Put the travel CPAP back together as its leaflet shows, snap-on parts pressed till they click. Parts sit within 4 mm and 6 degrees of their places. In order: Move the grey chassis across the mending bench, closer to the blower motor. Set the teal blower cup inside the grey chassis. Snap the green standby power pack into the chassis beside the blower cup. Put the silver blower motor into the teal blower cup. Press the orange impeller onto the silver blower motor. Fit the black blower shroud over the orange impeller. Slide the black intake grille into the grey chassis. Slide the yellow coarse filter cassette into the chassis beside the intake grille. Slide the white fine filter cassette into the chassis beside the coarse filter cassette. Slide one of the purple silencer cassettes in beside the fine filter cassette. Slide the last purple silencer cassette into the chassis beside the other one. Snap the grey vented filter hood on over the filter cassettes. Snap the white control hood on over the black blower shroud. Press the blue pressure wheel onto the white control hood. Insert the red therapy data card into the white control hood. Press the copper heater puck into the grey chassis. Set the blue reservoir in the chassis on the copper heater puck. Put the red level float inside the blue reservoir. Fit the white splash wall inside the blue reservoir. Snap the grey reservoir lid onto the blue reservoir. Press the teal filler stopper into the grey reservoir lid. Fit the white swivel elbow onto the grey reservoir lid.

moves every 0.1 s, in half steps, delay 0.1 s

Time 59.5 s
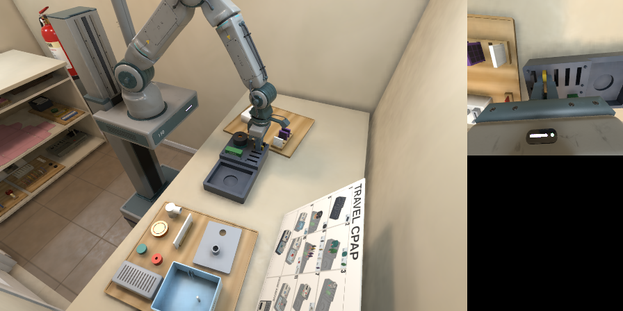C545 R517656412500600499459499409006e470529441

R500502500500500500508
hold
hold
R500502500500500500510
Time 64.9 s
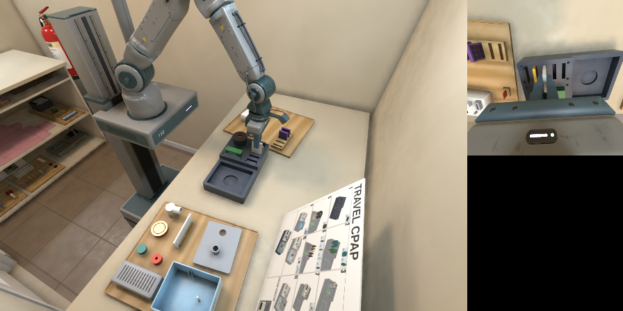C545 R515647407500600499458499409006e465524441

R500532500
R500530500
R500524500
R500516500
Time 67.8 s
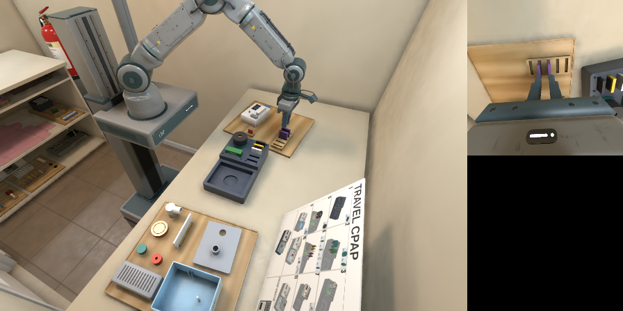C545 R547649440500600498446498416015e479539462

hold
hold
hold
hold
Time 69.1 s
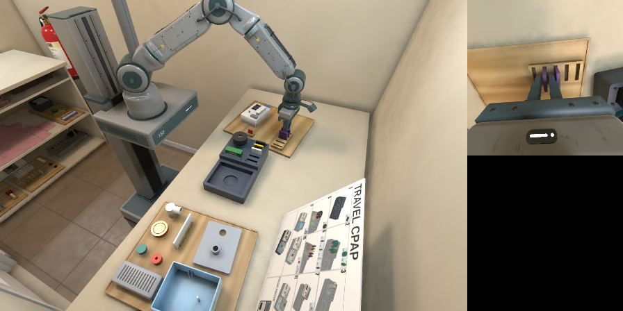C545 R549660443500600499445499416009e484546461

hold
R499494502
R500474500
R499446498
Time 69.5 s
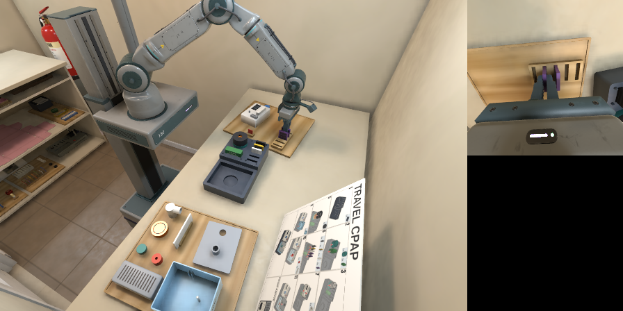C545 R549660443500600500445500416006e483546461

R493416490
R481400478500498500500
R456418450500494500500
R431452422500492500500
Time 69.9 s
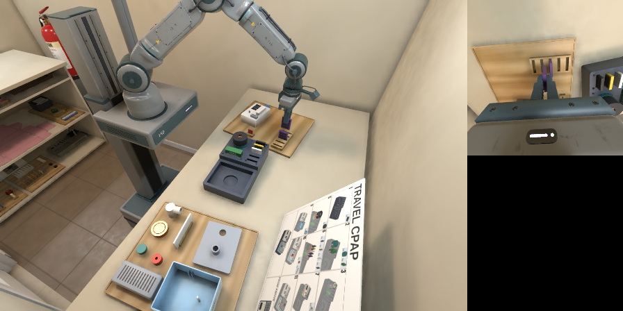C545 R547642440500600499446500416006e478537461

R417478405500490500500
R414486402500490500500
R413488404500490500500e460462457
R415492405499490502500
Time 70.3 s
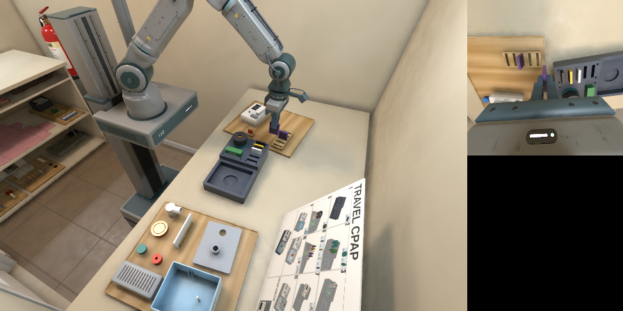C545 R532638424501600500451500413006e468526452

R419502406499490502500
R425516414500490500500
R448534441
R475544472
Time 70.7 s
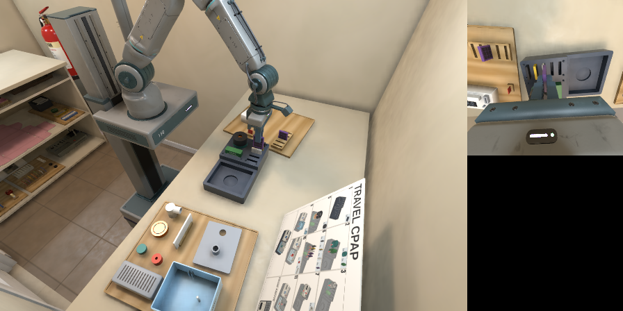C545 R514639404500600500458500409006e461521442

R493540494
R499524498
R500508500
hold
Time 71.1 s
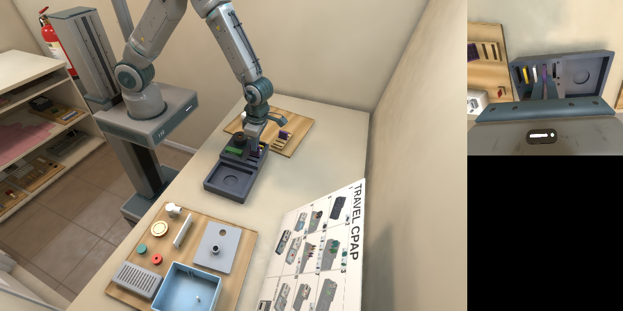C545 R512646402500600500458500409006e463523438

hold
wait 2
R500502500499498502500
R500504500
R500510500
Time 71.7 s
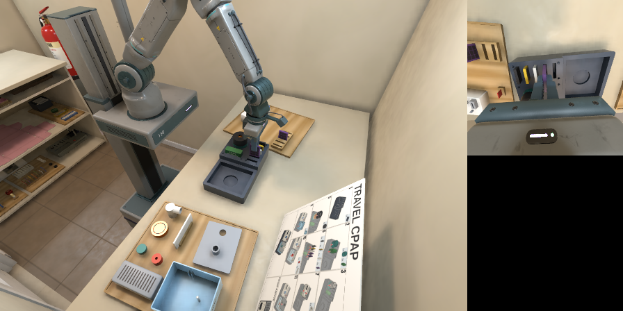C545 R512646402500600500458500409006e464524439

R498516499
R498524499
R500528500
R500532500
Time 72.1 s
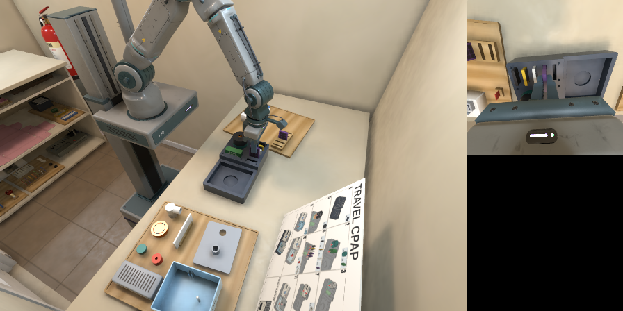C545 R512648402499600499459499409006e465525438

R500530500
R498524499
R500516500
hold
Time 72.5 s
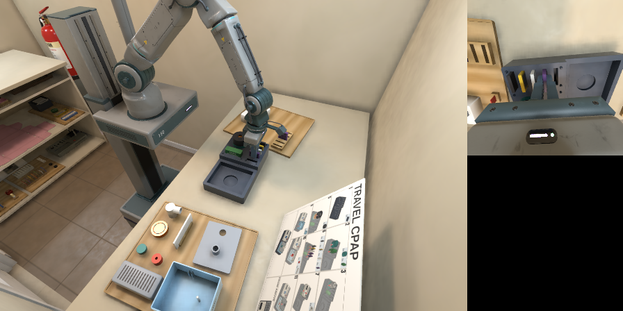C545 R512655402499600499459499409006e468528436

R500502500500500500497
hold
hold
R500502500500500500508
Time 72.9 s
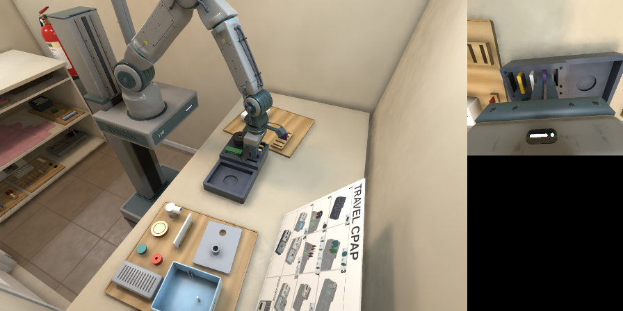C545 R512655402499600499459499409006e469529436

hold
hold
R500502500500500500510
R500502500500500500509
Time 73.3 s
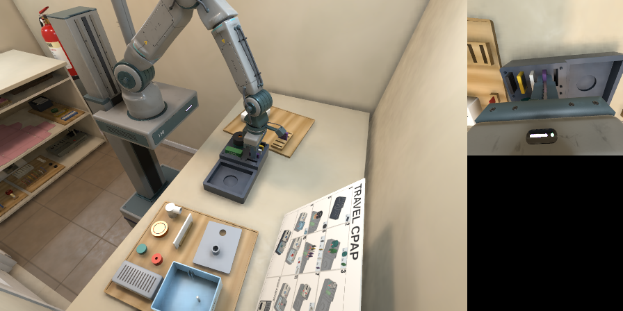C545 R512655402499600499459499409006e469529436

hold
hold
R502486501
R502458501
R506428508
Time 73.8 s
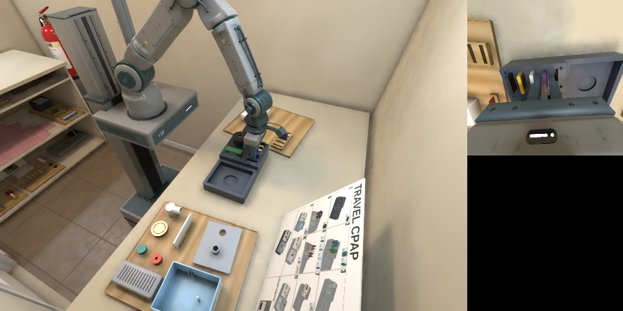C545 R512655402499600499459499409015e468528436

R517404520500502500500
R540424543500504500500
R567472571500508500500
R584518593499512502500
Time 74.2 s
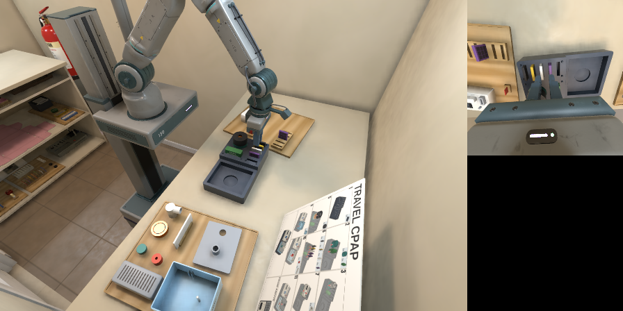C545 R516639406500600499457499410015e462521442

R592536599500514500500e556548560
R590538599500512500500
R587536596501510498500
R574538582501510498500
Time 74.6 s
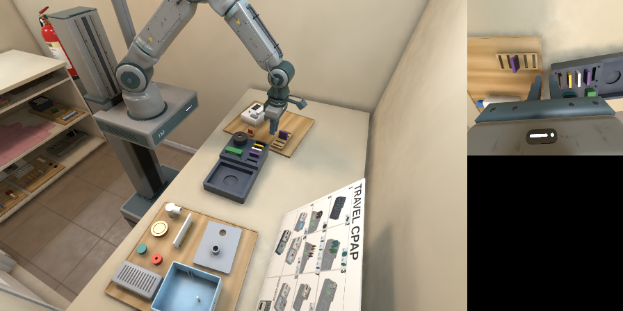C545 R534644425499600499450499413015e472530453

R552538557499508498500
R529532531
R511516512
hold
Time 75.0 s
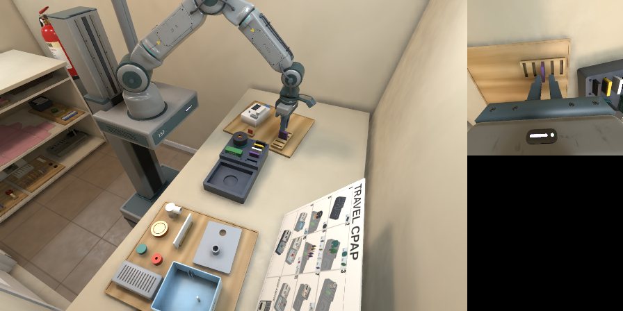C545 R545651437500600498446498416015e479539460

hold
R500500500
R500504500
R500516500502500501500
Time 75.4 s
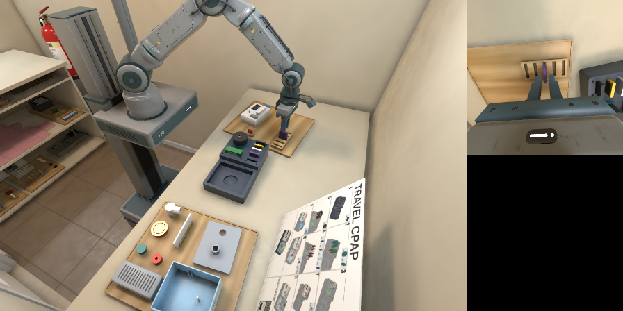C545 R546652438500600498446499416015e479539460

R500530500
R501538498
R501536498
R499524498
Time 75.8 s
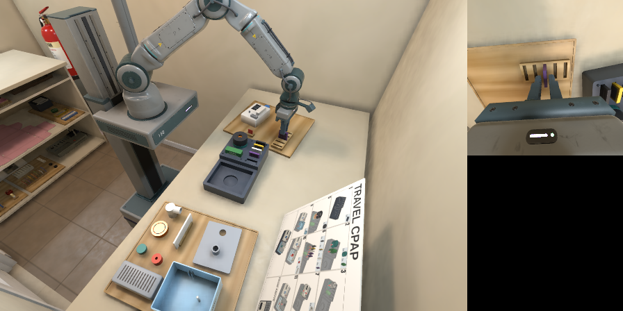C545 R546657438500600499446499416015e481542459

R500510500500500500492
hold
hold
hold
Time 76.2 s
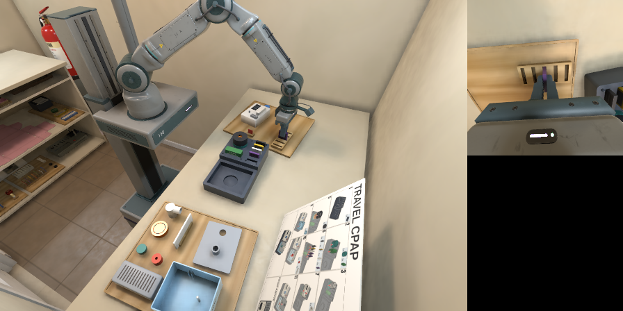C545 R546660438500600499446499416006e483544459

R500494500
R500472500
R499446498
R493414490
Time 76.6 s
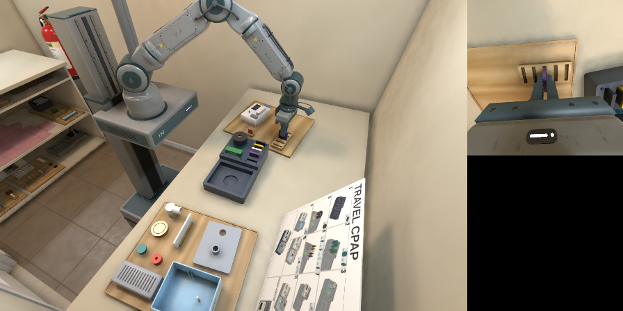C545 R546659438500600499446499416006e482543459

R480400476
R455416448500496500500
R431450420500490500500
R417476404500488500500
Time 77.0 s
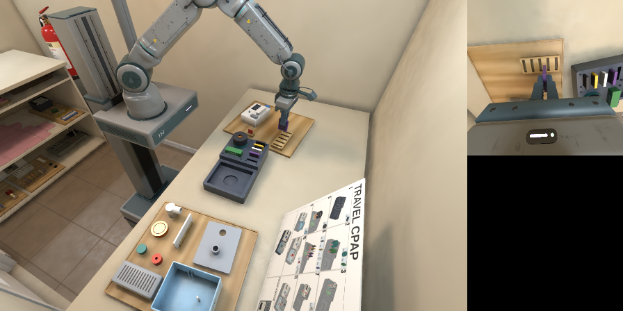C545 R542641433500600499446499416006e474532457

R416484401502490501500
R415486403500490500500e461466455
R415488403499490502500
R418502408499490502500
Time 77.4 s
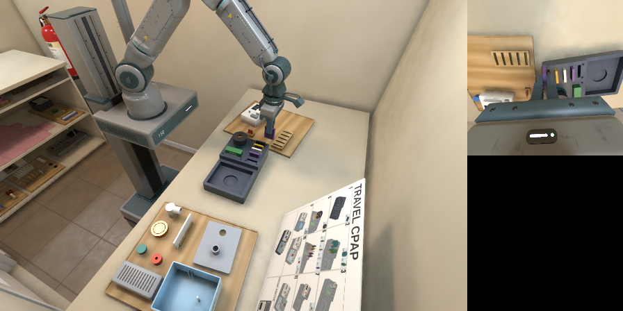C545 R525637413501600500453500412006e465523447

R427520415499492502500
R454542443500494500500
R480550476
R497542497
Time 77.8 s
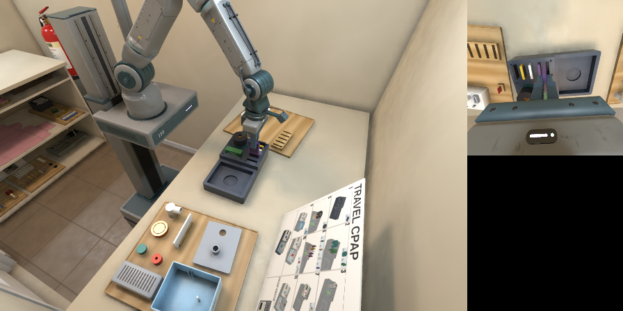C545 R511639398500600500458500409006e461521438

R498524499
hold
R500502500
hold
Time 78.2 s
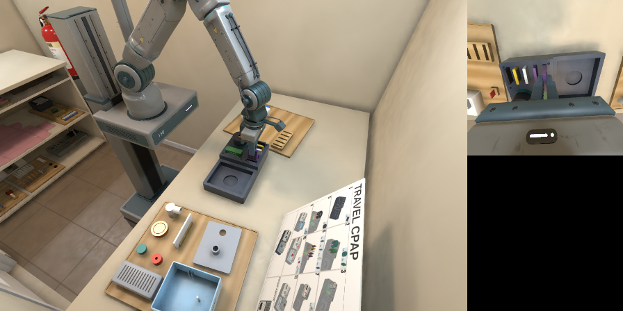C545 R509646396500600500459500409006e463524436

hold
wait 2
R499502502
R499508502498502501500
R499516502
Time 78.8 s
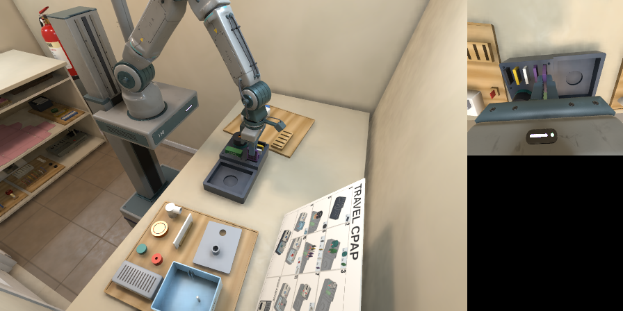C545 R510646397500600500458500409006e463524436

R500524500500500500500
R498528499
R500532500
R500532500
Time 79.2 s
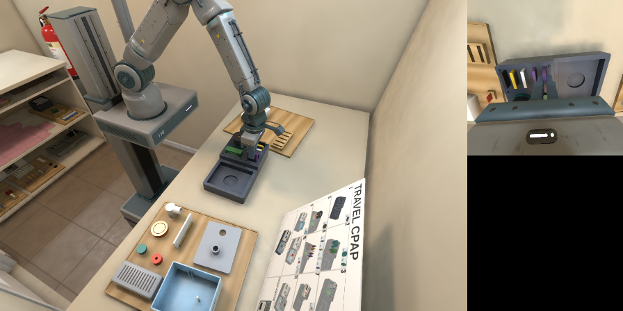C545 R509651397499600499458499409006e465526435

R500524500
R500516500
hold
hold
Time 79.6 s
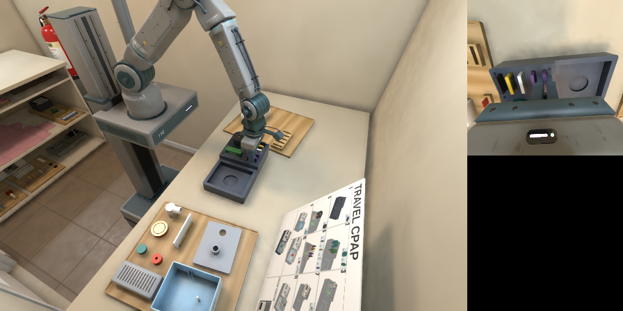C545 R509655397499600499458499409006e468529433

hold
R500500500500500500509
hold
hold
hold
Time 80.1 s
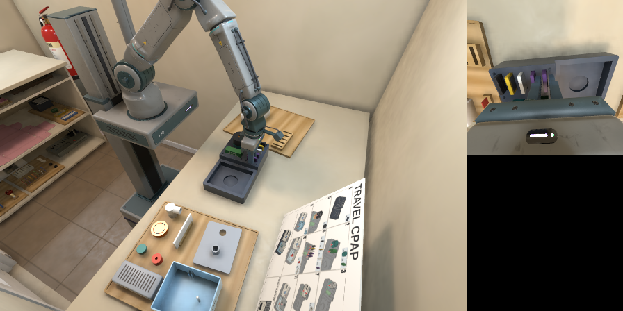C545 R509656397499600499458499409015e468529433

R500488500
R500468500
R499448498
R494440492
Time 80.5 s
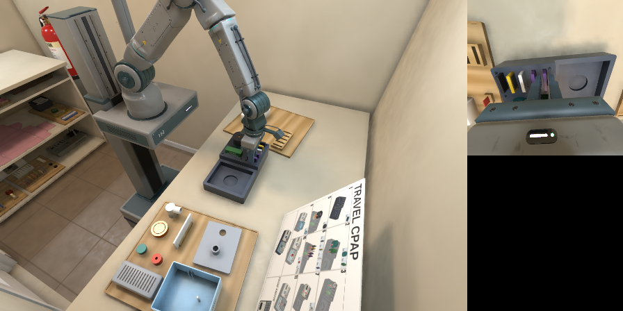C545 R510653397500600499458499409015e467527434

R481452474
R459476449500498500500
R437500422
R422510403500498500500
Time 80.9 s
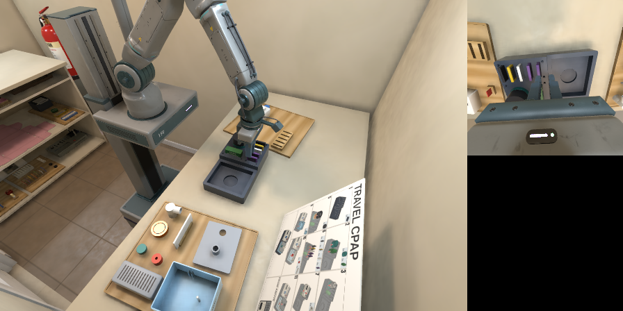C545 R505644392500600499458499409015e461522433

R416514395500498500540e476504439
R414514394500498500540
R414514394500498500540
R414514392498498499520
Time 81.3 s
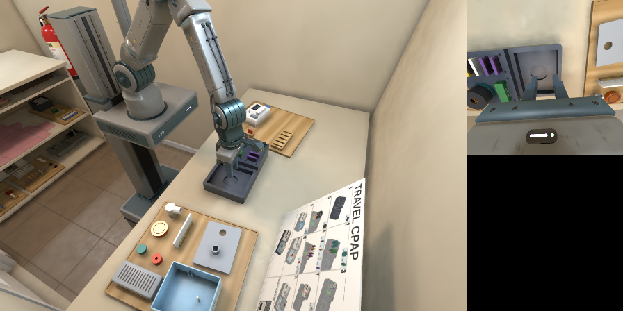C545 R489646372499600499460499408046e456523421

R412514392498498499500
R414514392498496499500
R414514394
R414514394500498500500
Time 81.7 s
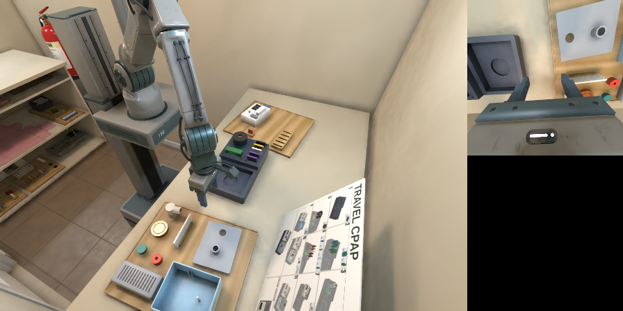C545 R473649353500600499461499408066e448526406

R414514394500498500500
R414514392e462540431
R414514392499498498500e461544433
R414514392499498498500e457548434
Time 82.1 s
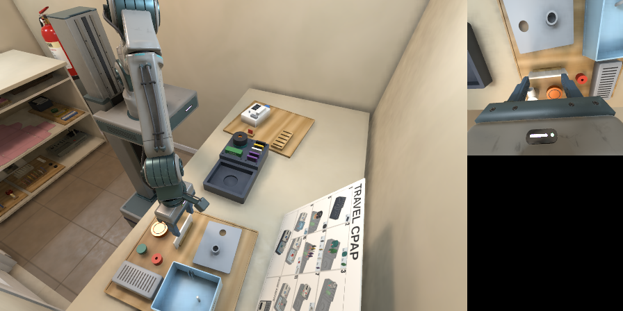C545 R453652329500600499463499407066e440533392

R414514394
R416514395500498500500
R428518411
R447526437498498499500
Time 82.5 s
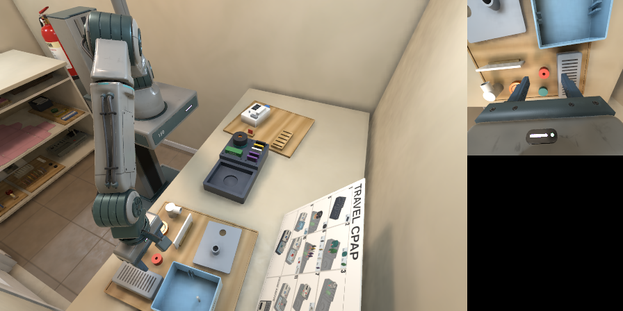C545 R436655307500600500464500407066e431544378

R471524465
R487512486
R497502495
hold
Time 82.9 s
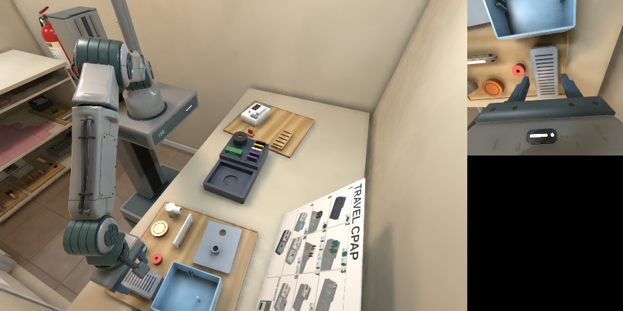C545 R428659298500600499465500406066e425552372

R502500501
hold
hold
R500516500
R500532500
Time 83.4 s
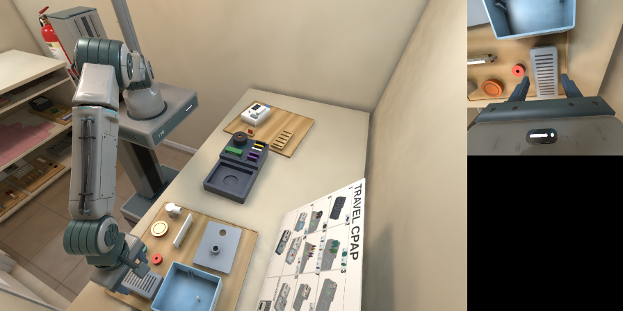C545 R428659298500600499465499406066e426552372

R498542499501498502500
R498538499
R500524500
R500510500500500500486
